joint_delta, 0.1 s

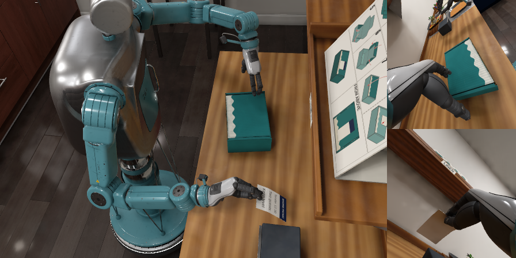R joints -9 14 20 118 107 -3 -85, 492 -399 1031, 93 -10 -34, 34 -8 94, 0, tips 15 39 124, 20 49 125, 4 50 125. L joints 73 34 -62 95 80 -78 -16, 501 107 1001, -5 13 -99, -34 93 14, 96, tips 16 12 123, 21 -106 124, 4 -106 125. Torso joints 331. Base. Camera 420 -953 1977, -10 65 -76, 99 4 -10

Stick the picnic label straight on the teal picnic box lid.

R469552380553454639543500t502515494i500491496m501496498 Lt500500500i500500500m500500500 B500500500
